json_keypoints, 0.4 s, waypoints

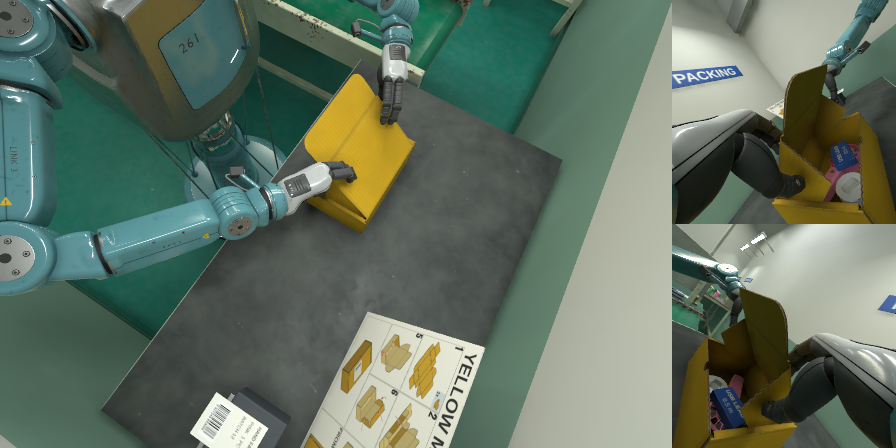R 492 -91 943, 26 53 -80, 51 63 58, 50, tips 15 13 124, 21 80 126, 4 78 125. L 498 110 943, 23 -54 -81, -48 66 -58, 46, tips 15 -16 124, 21 -77 125, 4 -76 125. Base. Camera 635 -367 1581, -14 30 -94, 86 51 4
{"right": {"points": [460.6, -155.1, 1039.3, 474.1, -113.4, 922.2, 510.2, -69.1, 963.3], "thumb": [14.6, 13.4, 124.5], "index": [20.7, 79.9, 125.7], "middle": [4.3, 77.6, 125.2]}, "left": {"points": [470.7, 174.4, 1040.3, 482.6, 131.5, 924.2, 513.9, 88.0, 962.0], "thumb": [14.9, -16.2, 124.0], "index": [21.2, -77.3, 125.4], "middle": [4.1, -76.1, 125.4]}, "base": [0.0, 0.0, 0.000]}

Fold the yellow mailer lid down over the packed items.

{"right": {"points": [463.9, -155.6, 1035.4, 473.3, -131.2, 912.5, 500.1, -71.9, 949.0], "thumb": [14.7, 11.6, 124.5], "index": [20.7, 81.9, 125.7], "middle": [4.3, 81.6, 125.2]}, "left": {"points": [474.4, 173.9, 1035.7, 481.2, 149.3, 912.4, 505.0, 87.3, 949.7], "thumb": [14.9, -11.3, 124.0], "index": [21.2, -82.7, 125.4], "middle": [4.1, -82.1, 125.4]}, "base": [0.2, -0.3, 0.000]}
